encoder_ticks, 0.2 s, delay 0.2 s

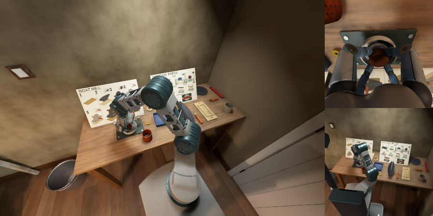R joints 33 -77 26 105 12 40 -3, 542 157 55, 21 -3 -98, 78 61 15, 52, tips 0 -37 157, 36 0 157, 0 34 158, -35 0 157. Torso joints 541. Base. Camera 13 129 715, 63 -30 -72, -42 -91 0
2425,1173,2346,3247,2187,2505,2019,52,0,-37,157,36,0,157,0,34,158,-35,0,157,541,0,0,2048

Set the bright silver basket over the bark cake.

2425,1174,2346,3247,2187,2505,2019,63,0,-40,157,40,0,157,0,42,158,-41,0,157,541,0,0,2048
